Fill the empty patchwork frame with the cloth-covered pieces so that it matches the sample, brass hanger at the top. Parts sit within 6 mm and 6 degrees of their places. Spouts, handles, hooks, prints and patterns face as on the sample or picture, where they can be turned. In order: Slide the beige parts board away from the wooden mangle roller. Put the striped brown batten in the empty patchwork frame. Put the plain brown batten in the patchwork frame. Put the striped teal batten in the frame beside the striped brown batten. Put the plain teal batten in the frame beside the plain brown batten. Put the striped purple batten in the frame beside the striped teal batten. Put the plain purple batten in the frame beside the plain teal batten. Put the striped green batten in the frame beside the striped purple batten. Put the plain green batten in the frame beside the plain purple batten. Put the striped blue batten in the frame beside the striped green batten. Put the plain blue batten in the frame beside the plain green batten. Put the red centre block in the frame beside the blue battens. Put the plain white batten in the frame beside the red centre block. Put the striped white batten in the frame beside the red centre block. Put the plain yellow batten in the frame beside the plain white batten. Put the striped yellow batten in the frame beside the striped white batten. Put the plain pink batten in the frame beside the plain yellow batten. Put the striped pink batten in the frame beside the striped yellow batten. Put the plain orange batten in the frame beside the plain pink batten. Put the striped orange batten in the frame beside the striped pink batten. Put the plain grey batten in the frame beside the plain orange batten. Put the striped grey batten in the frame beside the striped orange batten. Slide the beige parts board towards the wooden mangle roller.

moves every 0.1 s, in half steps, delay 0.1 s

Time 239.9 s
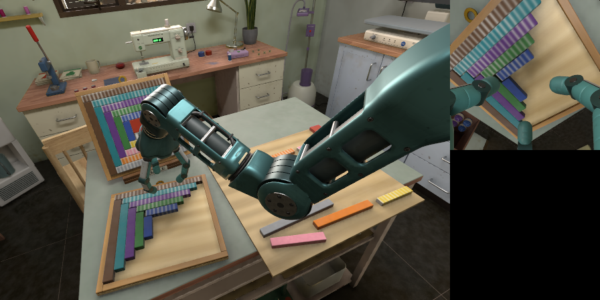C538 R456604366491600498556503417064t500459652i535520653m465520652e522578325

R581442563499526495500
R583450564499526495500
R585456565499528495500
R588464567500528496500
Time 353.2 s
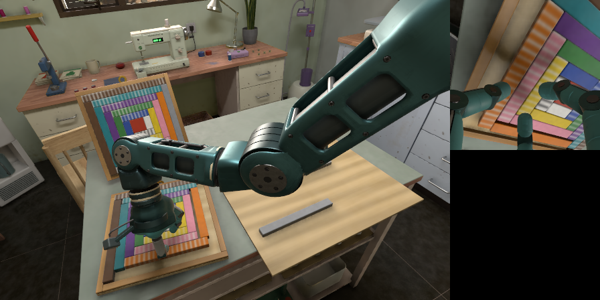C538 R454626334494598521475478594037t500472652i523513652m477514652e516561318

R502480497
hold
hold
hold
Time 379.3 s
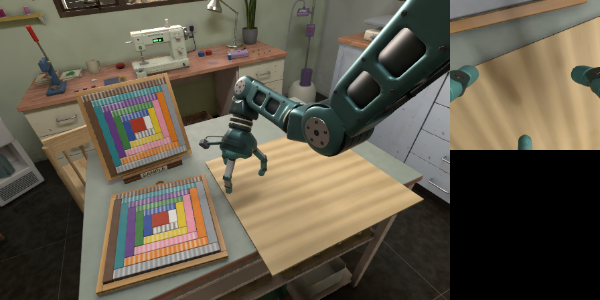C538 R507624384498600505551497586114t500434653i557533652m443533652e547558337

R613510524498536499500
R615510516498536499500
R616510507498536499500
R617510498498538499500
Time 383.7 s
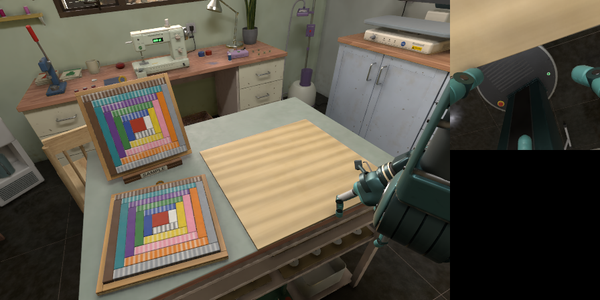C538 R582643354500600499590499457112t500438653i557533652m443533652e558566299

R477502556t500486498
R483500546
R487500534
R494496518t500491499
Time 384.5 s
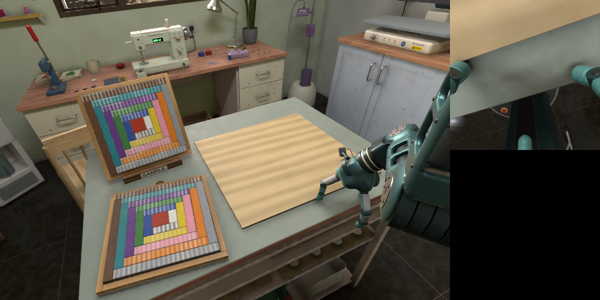C538 R578639364501600500590499456121t500424651i557533652m443533652e560566301

Rt500509501
R500498500t500508501
hold
hold
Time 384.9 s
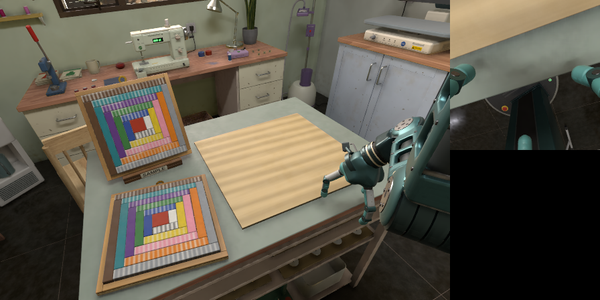C538 R578636363501600500590499456115t500433652i557533652m443533652e560566300

Rt500501500
R500480500
R500444500
R500414500
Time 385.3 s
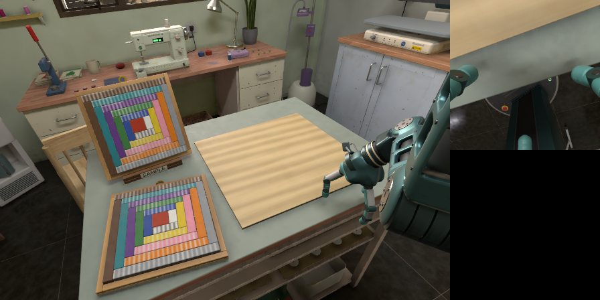C538 R579634363501600500590499456114t500434652i557533652m443533652e559566300

R500404500
R500424500499500502500
R500462500
hold
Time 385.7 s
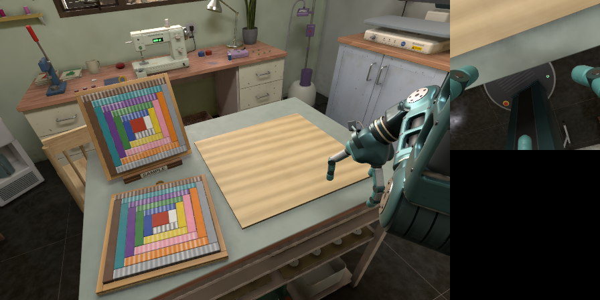C538 R579617363500600500590500456114t500434652i557533652m443533652e559566300

R500500500
hold
hold
hold
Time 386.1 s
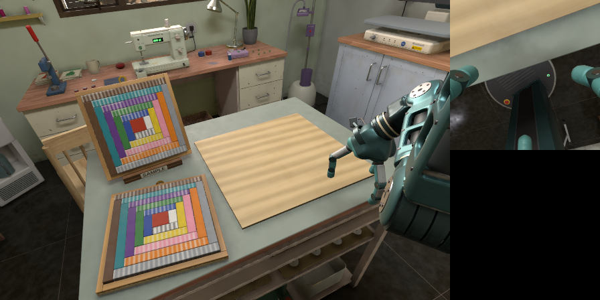C538 R579617363500600500590500456114t500434652i557533652m443533652e560566300

hold
hold
hold
hold
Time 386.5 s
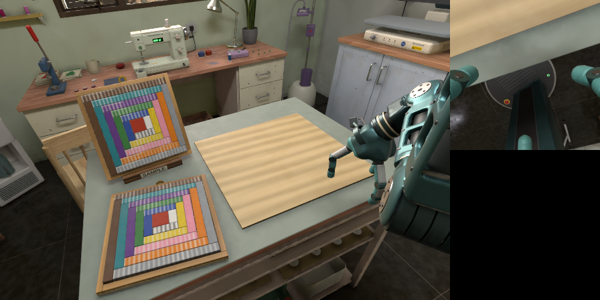C538 R579617363500600500590500456114t500434652i557533652m443533652e560566300

done
